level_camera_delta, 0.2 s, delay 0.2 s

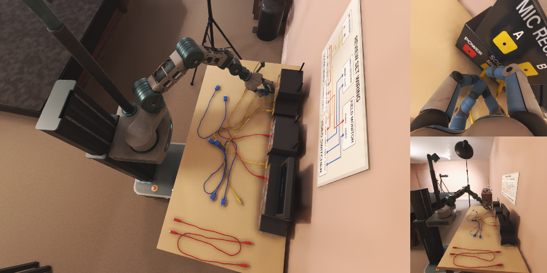R 253 1032 686, 71 68 -16, -23 0 -97, 1, tips 0 -11 157, 35 0 159, 0 9 157, 8 0 142. Base. Camera 1064, -9 92 38, 100 10 0

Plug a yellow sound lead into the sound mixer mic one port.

R502500499500500499499t500505502i501500500m500487493r499500502 B500500500
